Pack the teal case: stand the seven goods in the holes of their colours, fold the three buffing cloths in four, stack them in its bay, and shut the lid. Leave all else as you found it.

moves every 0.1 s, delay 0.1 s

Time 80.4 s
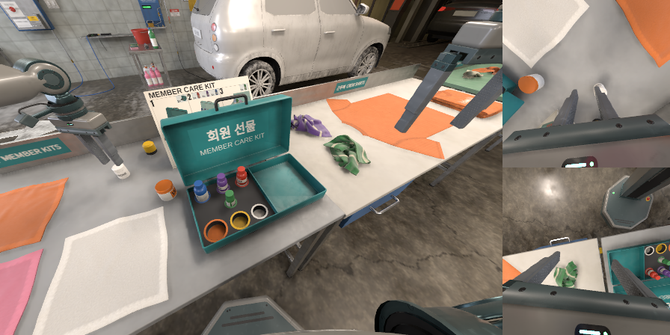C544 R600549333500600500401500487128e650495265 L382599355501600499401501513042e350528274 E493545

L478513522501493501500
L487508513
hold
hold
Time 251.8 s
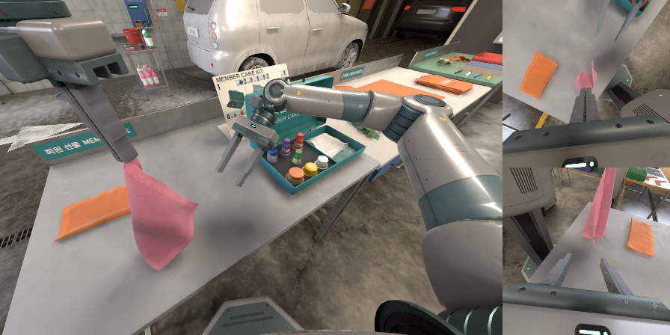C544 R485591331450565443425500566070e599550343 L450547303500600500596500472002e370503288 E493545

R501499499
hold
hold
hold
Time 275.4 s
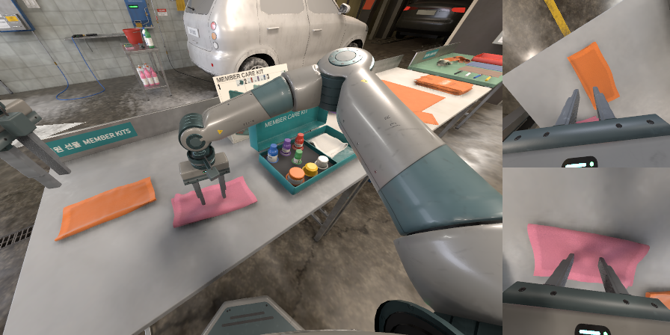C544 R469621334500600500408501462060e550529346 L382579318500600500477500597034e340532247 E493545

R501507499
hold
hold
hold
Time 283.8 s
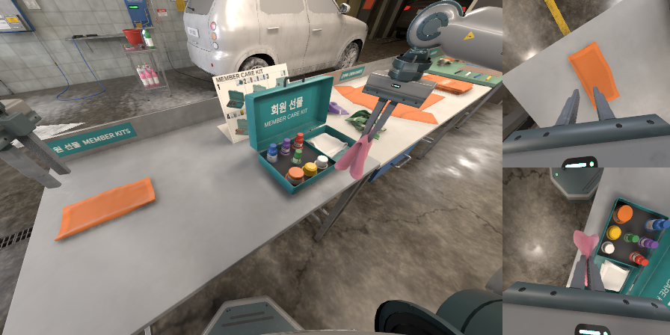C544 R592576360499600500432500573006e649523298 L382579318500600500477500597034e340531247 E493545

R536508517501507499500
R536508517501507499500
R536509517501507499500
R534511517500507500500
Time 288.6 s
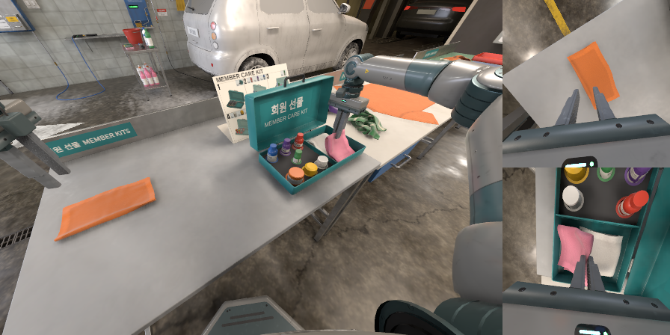C544 R593606407504600493445508583006e620532330 L382579318500600500477500597034e340531247 E493545

R489510516
R490511516
R490512515
R491512514
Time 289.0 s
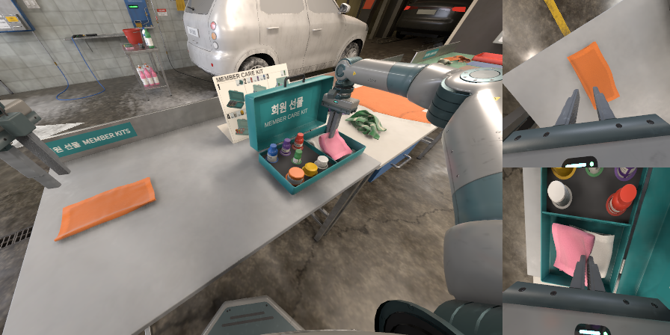C544 R589610413505600492445509583006e610535336 L382579318500600500477500597034e340531247 E493545

R491512513
R492511512
R493510511
R493510510
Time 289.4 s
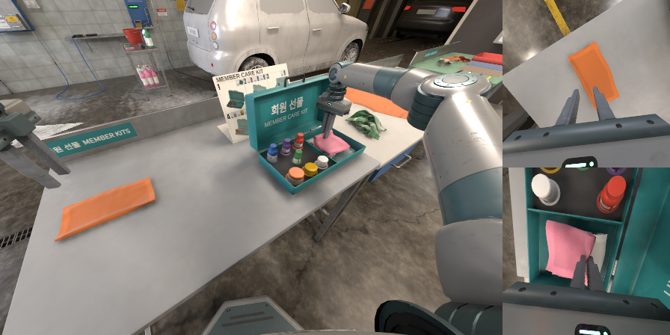C544 R586614417505600492445509583006e605538339 L382579318500600500477500597034e340531247 E493545

hold
hold
hold
hold
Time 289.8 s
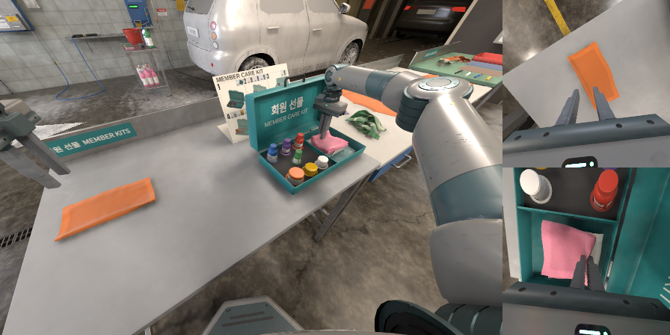C545 R585616419505600493445509583006e601540341 L382579318500600500477500597034e340531247 E493545

hold
hold
R500500499500500500540
hold
hold
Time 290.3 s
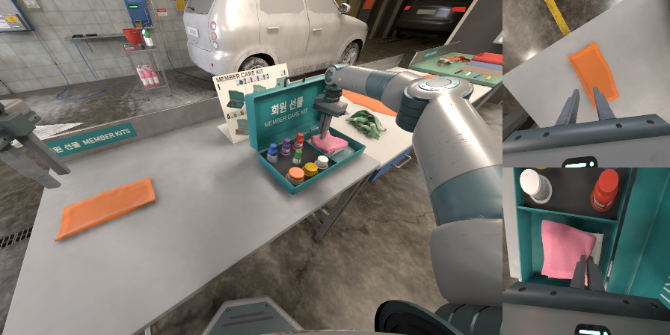C544 R585616419505600493445509583012e601540341 L382579318500600500477500597034e340531247 E493545

hold
hold
hold
R501497499
R501490499501500500500
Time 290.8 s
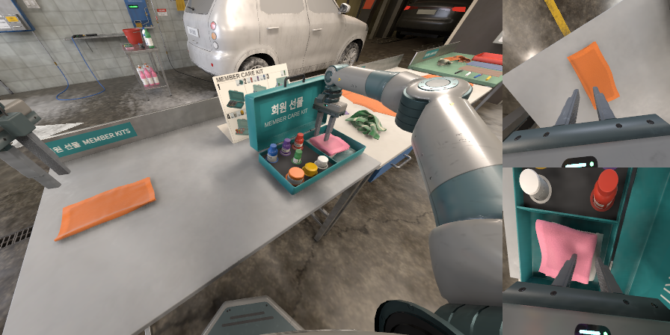C544 R584616419505600493445509583046e601540341 L382579318500600500477500597034e340531247 E493545

R500482500502500501500
R500472498503500502500
R501465494503499502500
R504459485503497502500
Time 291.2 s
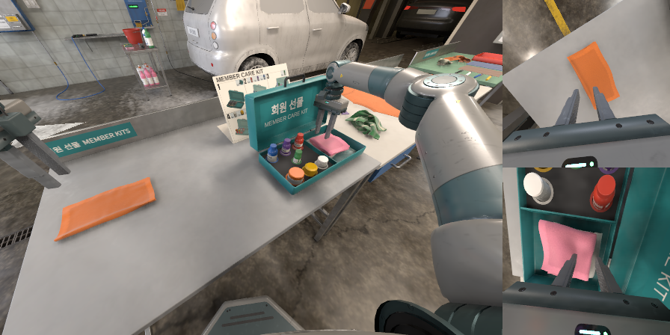C545 R584612420504600494445507583046e602538340 L382579318500600500477500597034e340531246 E493545

R507456476503495502500e531473479
R509456471503495503500e535472475
R510459470503495503500
R508468475502496502500
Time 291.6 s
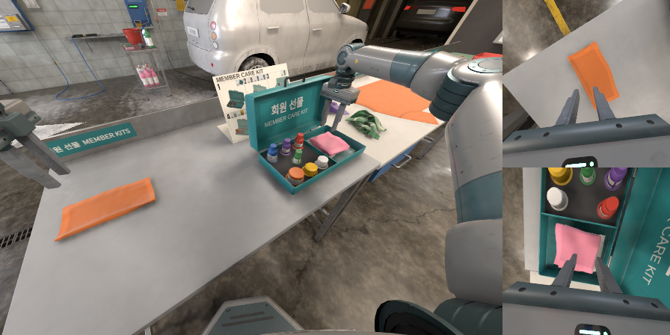C544 R587597413502600499441502581046e616527331 L382579318500600500477500597034e340531247 E493545

R506477481501497501500
R503487489
hold
R501497497
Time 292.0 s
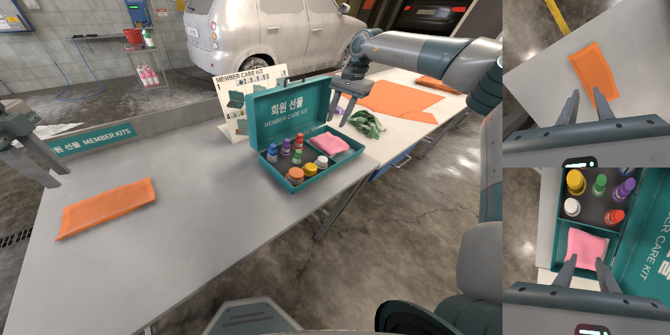C544 R588590407500600501438500579046e620524328 L382579318500600500477500597034e340531247 E493545

hold
hold
hold
hold
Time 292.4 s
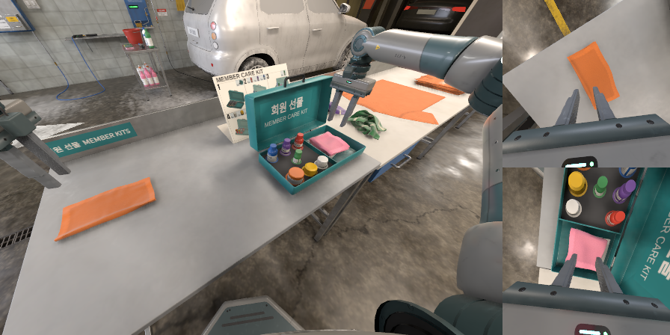C544 R588589407500600500438500579046e620524327 L382579318500600500477500597034e340531247 E493545

R494499493500498500514
R486498486500496500500
R475497475500494500500
R466496466500492500500
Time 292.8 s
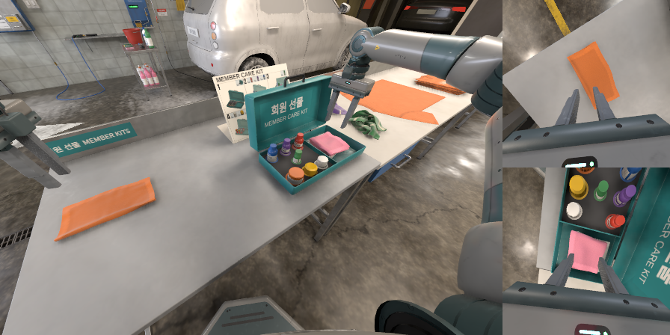C544 R586589404500600500436500577060e621524327 L382579318500600500477500597034e340531247 E493545

R459495459500491500500
R455495455500490501500
R452495453500489501500e502491495
R450495453499488501500e497490498
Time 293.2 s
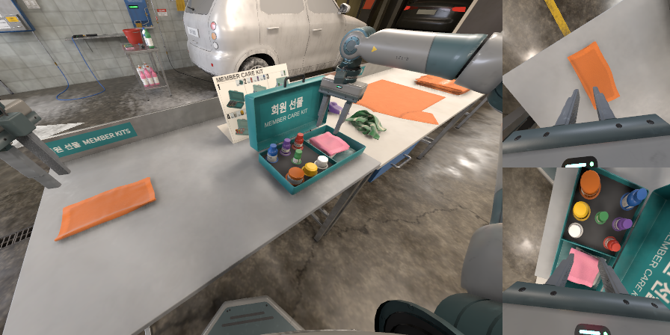C544 R573588392501600501429500570060e624522324 L382579318500600500477500597034e340531247 E493545

R448496455499488500500e491488502
R446497458499488500500
R444498461499487500500
R443499463499487501500
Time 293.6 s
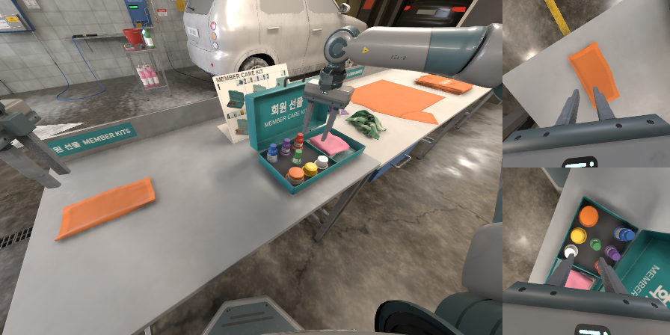C544 R553586376501600501419500558060e621517324 L382579318500600500477500597034e340531247 E493545

R442500465499486501500e471491516
R442500466499486501500e467490517
R441499466500486501500e463489517
R441499466500487501500e460491518
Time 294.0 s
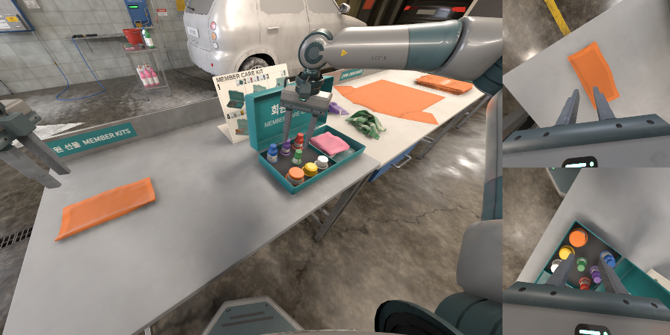C544 R536587366501600500411500546060e614515328 L382579318500600500477500597034e340531247 E493545

R440500467500487501500e457492518
R440502471499487500500e452493519
R439505478499487500500
R437508486500487500500
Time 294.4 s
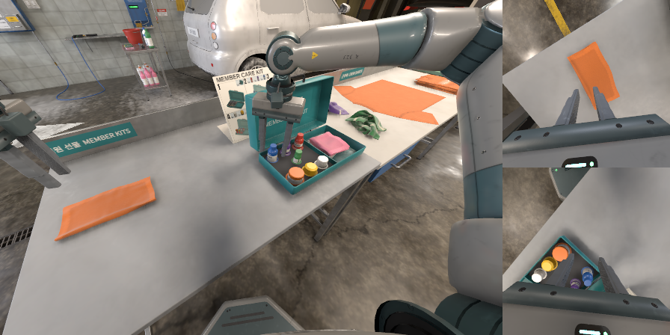C544 R514587355501600500405501530060e596511335 L382579318500600500477500597034e340531247 E493545

R436511494500488501500
R435513500500489501500e438509518
R436515504500489501500e437511516
R436515506500489501500e436513513
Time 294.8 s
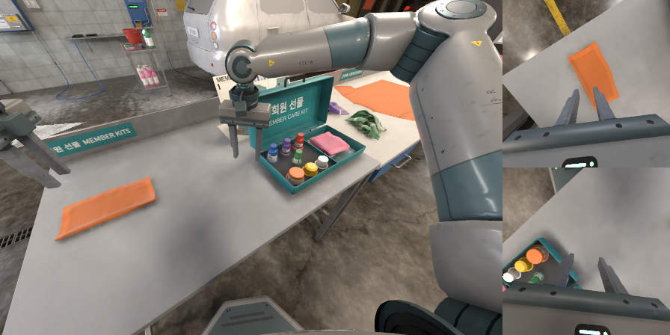C544 R495591354501600500402501519060e581512340 L382579318500600500477500597034e340531247 E493545

R436516506500489501500e436515510
R436516508501490501500
R438517512501490501500
R440518517501490501500
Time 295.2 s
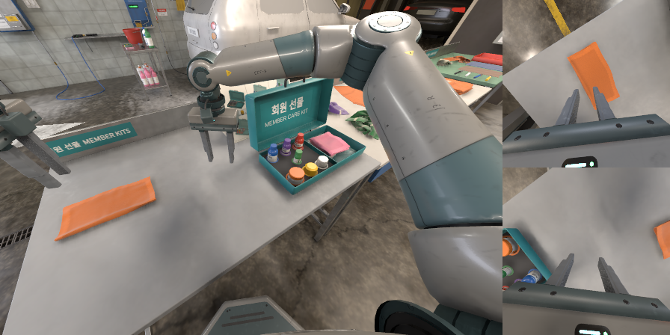C544 R471597357501600500400501506060e554518343 L382579318500600500477500597034e341531247 E493545

R443520523501490501500
R445521528501491501500
R450521529501492501500
R456519527501493501500
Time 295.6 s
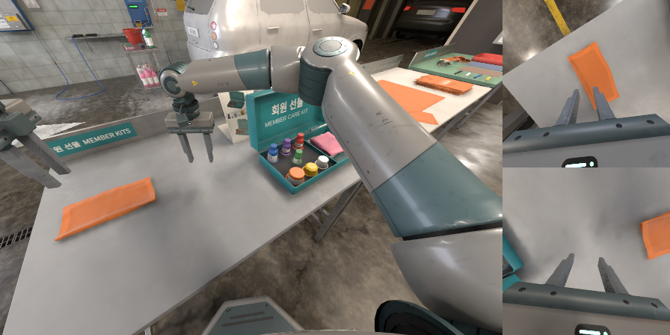C544 R454603363500600499400500496060e539525343 L382579318500600500477500597034e341531247 E493545

R466514522501494500500
R476510516
R487505510
R496501505501499501500
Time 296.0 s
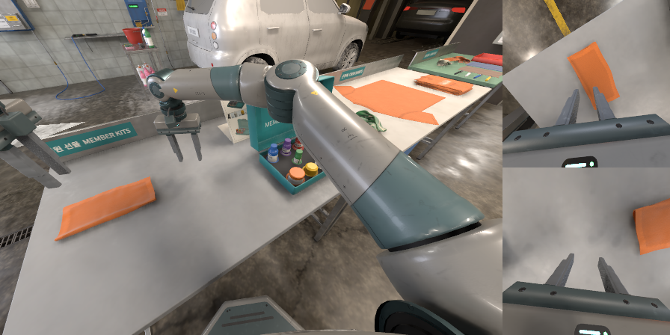C544 R442608370501600499401501490060e521534339 L382579318500600500477500597034e341531247 E493545

hold
hold
R501499499
hold
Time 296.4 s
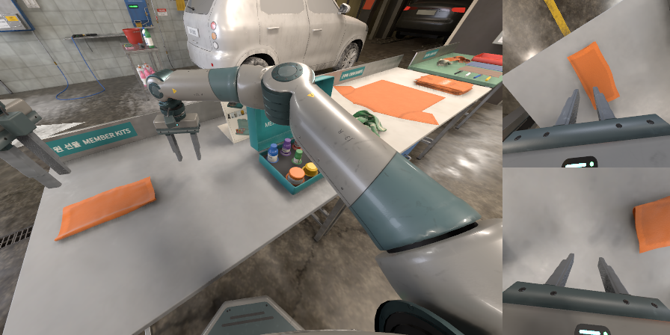C544 R442609371500600500401500489060e521534339 L382579318500600500477500597034e341531247 E493545

B500500504
B500500515
B500500531
B500500546
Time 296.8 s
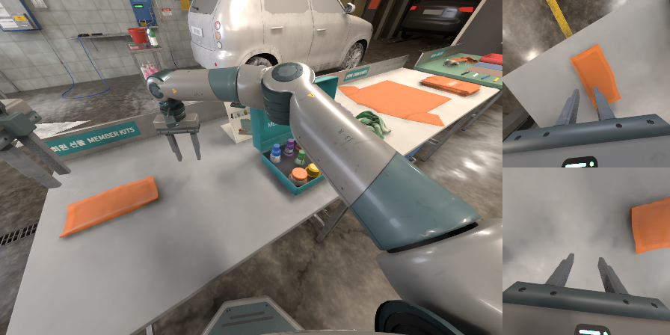C545 R442609371500600500401500489060e521534339 L382579318500600500477500597034e340531247 E493545

B500500558
B500500566
B500500571
B500500572
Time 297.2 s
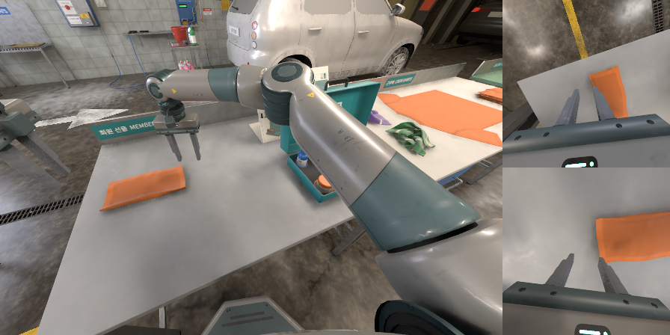C544 R442609371500600500401500489060e525534339 L382579318500600500477500597034e342531251 E493545

B500500568
B500500560
B500500548
B500500534
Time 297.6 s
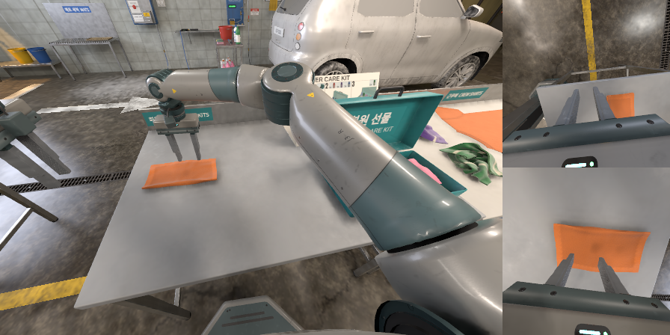C544 R442609371500600500401500489060e522534340 L383579318500600500477500597034e341531247 E493545

B500500518
hold
hold
hold
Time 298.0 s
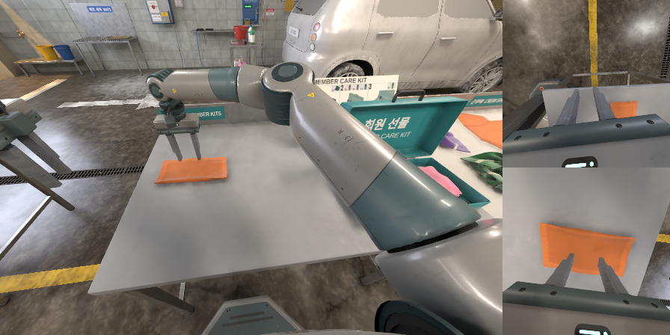C544 R442609371500600500401500489060e521534340 L383579318500600500477500597034e341531247 E493545

hold
R501500498
R501508499
R502517499
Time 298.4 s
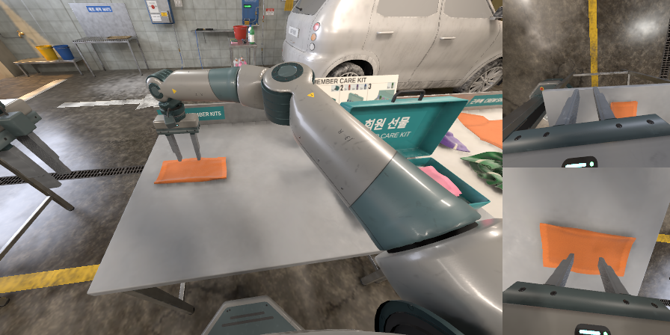C544 R442609371500600500401500489060e521534340 L382579318500600500477500597034e341531247 E493545

R502526499
R501530499
R501527499
R501521499
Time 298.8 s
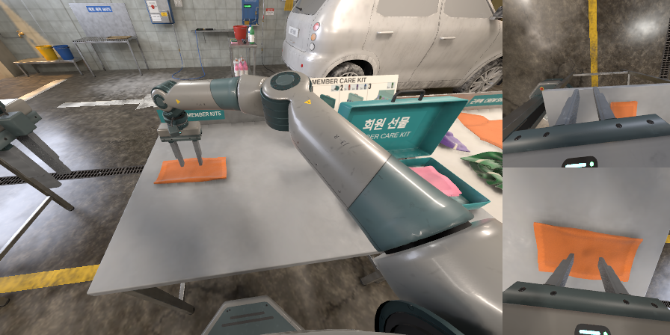C544 R442617371500600500401500489060e521538340 L382579318500600500477500597034e341531247 E493545

R501515499
R502512498
R501508499
hold
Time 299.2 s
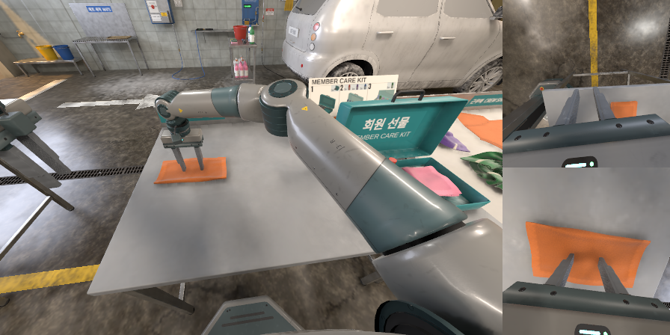C544 R442623371500600500401500489060e521542341 L382579318500600500477500597034e341531247 E493545

hold
hold
hold
R501501499500499500494
hold
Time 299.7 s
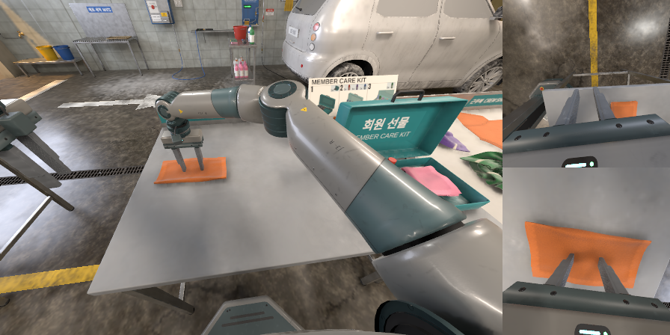C544 R442623371500600500401500489058e521543341 L382579318500600500477500597034e341531247 E493545

hold
R502501499500500500494
hold
R502501499500500500494
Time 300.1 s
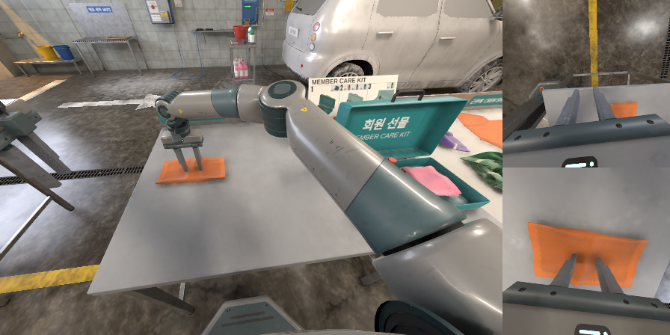C544 R442623371500600500401500488048e521543341 L382579318500600500477500597034e341531247 E493545

hold
R501501499500500500494
hold
R501501499500500500494
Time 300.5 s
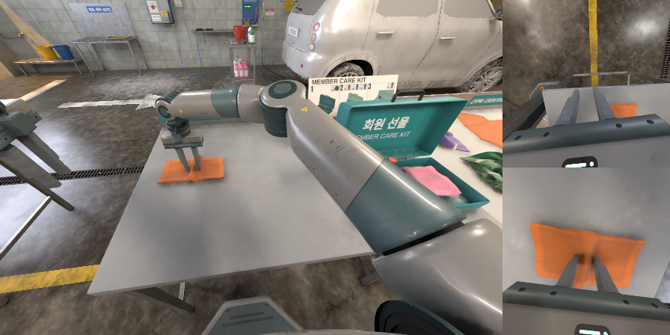C544 R442623371500600500401500488037e521543341 L382579318500600500477500597034e341531247 E493545

hold
R501501499501500500494
hold
R502501499500500500494
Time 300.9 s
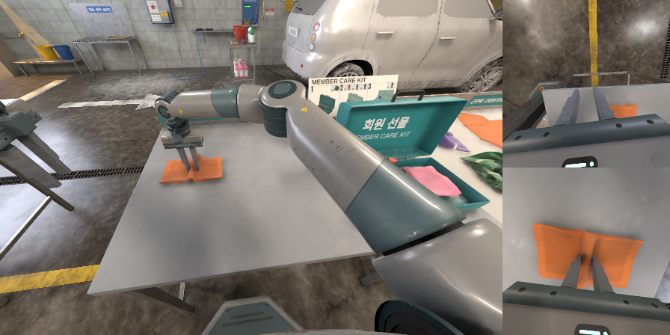C544 R442623371500600500401500488025e521542341 L382579318500600500477500597034e341531247 E493545

hold
R502501499500500500494
hold
R501501499500500500495
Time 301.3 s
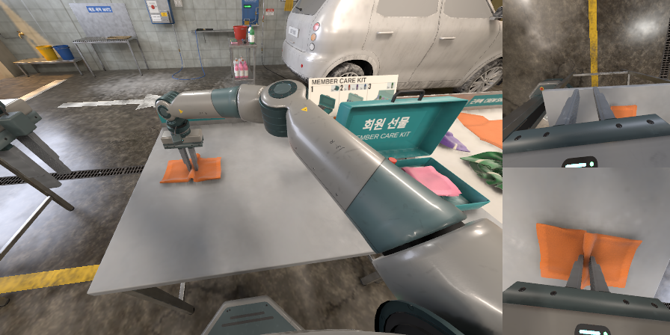C544 R442623371500600500401500488015e521542341 L382579318500600500477500597034e341531247 E493545

hold
R501501499500500500495
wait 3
R501501499500500500496
hold
hold
R501495499
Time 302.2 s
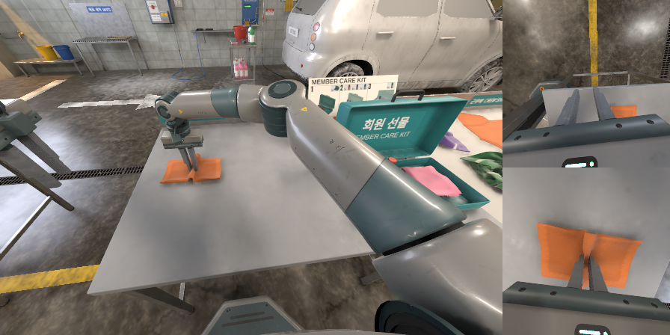C544 R442623371500600500401500488012e521542341 L382579318500600500477500597034e341531247 E493545

R501488499
R501482499500500501504
R502477499
R502473498500500500504
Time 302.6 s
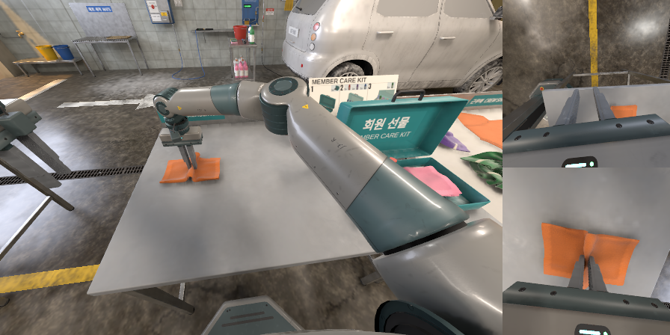C544 R442620371500600500401500488010e521541340 L382579318500600500477500597034e341531247 E493545

R502469498500500500500
R502466498
R502464498
R502463498
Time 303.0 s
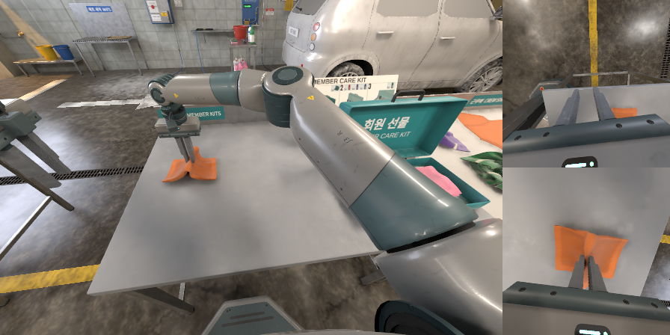C544 R442608371500600500401500488010e522534340 L382579318500600500477500597034e341531247 E493545

R502463498
R503464498
R503464497
R504464495
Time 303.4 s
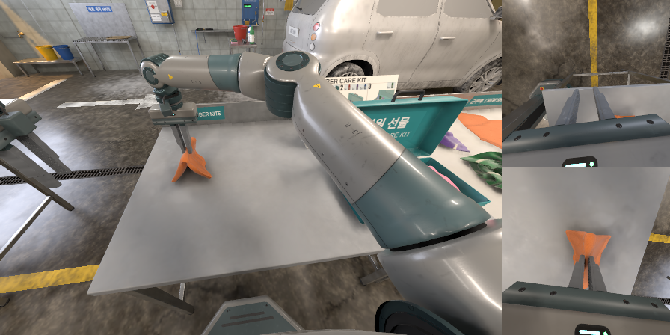C544 R443598371500600500401500488010e522529339 L382579318500600500477500597034e341531247 E493545

R506465492
R512469486
R518474480e520479501
R524480473e529479503
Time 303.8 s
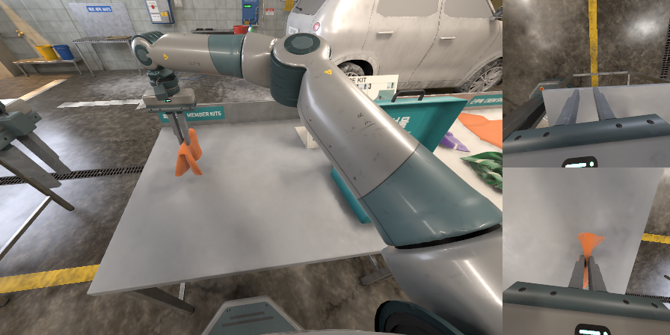C544 R445587368500600500401500488010e524523338 L382579318500600500477500597034e341531247 E493545

R527485468
R529490465
R530492465
R530492465
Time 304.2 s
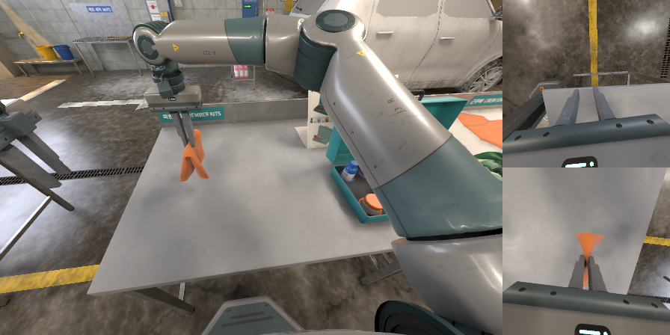C544 R453583358500600501401500488010e535516339 L382579318500600500477500597034e341531247 E493545

R530492465
R529492464
R528492466e527488498
R524493472
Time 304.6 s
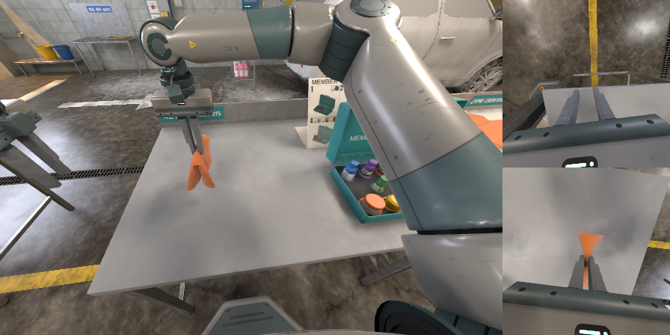C544 R463581347500600501401500488010e547511340 L382579318500600500477500597034e341531247 E493545

R519495478
R512497486
hold
hold
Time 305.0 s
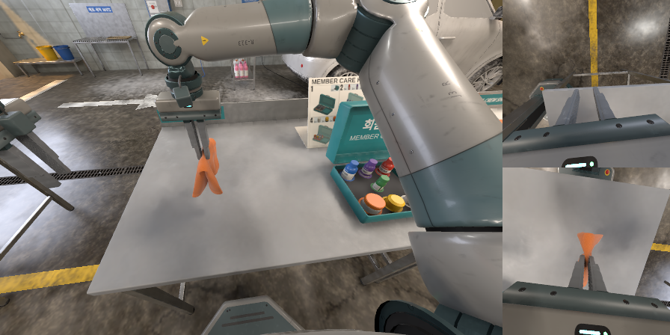C544 R468579340500600500401500488010e554508339 L382579318500600500477500597034e341531247 E493545

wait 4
R502499499
hold
hold
hold
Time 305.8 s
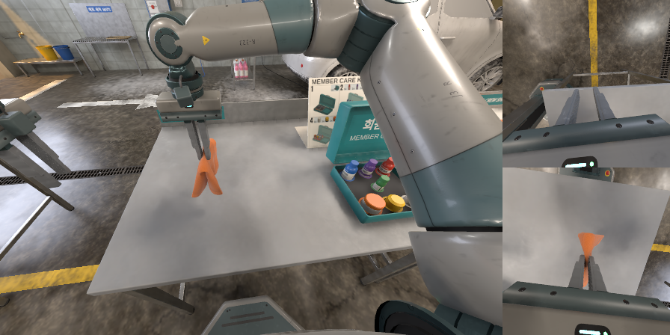C544 R469579340500600500401500488010e554508339 L382579318500600500477500597034e341531247 E493545

hold
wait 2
B500500494
B500500481
B500500465
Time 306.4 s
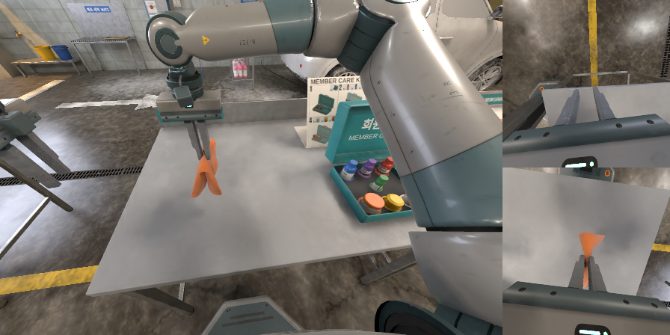C544 R469579340500600500401500488010e553508340 L382579318500600500477500597034e341531246 E493545

B500500451
B500500440
B500500432
B500500428
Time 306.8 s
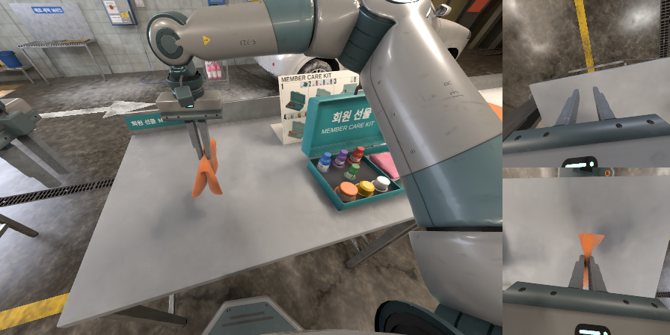C544 R469579340500600500401500488010e554508339 L382579318500600500477500597034e341531247 E493545

B500500429
R501499499500500500504 B500500434
B500500443
B500500454
